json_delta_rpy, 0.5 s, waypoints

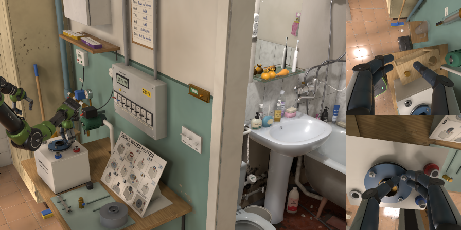R 580 57 237, 0 -2 -100, 5 -100 2, 13, tips 0 -16 146, 12 14 147, -12 14 146. L 550 439 322, 31 14 -94, 87 -44 22, 42, tips 0 30 146, 12 -28 146, -12 -29 147. Base. Camera -408 -1610 1207, 68 62 -40, 67 -74 1

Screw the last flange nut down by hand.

{"right": {"position": {"x": -0.6, "y": 1.5, "z": -2.3}, "rotation": {"roll": 0.8, "pitch": -0.1, "yaw": 35.3}, "grip": 0.00, "thumb": {"thumb_x": 0.0, "thumb_y": 4.0, "thumb_z": -0.8}, "index": {"index_x": 0.0, "index_y": -9.4, "index_z": 0.1}, "middle": {"middle_x": 0.0, "middle_y": -4.8, "middle_z": 0.1}}, "left": {"position": {"x": -0.3, "y": 0.3, "z": 0.0}, "thumb": {"thumb_x": 0.0, "thumb_y": -0.2, "thumb_z": -0.6}, "index": {"index_x": 0.0, "index_y": -0.2, "index_z": 0.1}, "middle": {"middle_x": 0.0, "middle_y": -0.2, "middle_z": 0.1}}, "base": {"forward": 0.1, "left": 0.0, "turn_left": 0.0}}
